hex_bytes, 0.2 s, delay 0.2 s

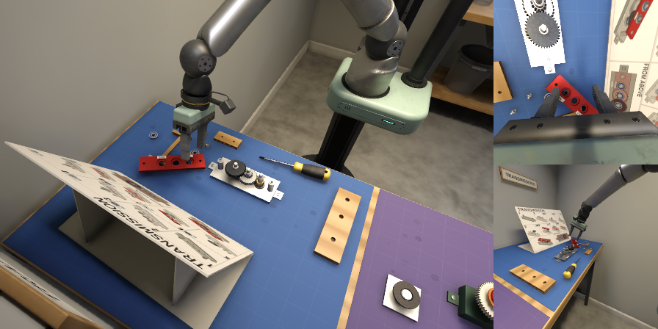R -111 548 472, -10 94 -32, -43 -33 -84, 59. Camera 1496, 4 79 61, 100 -5 0

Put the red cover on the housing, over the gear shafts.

7107FD87A94476D589774
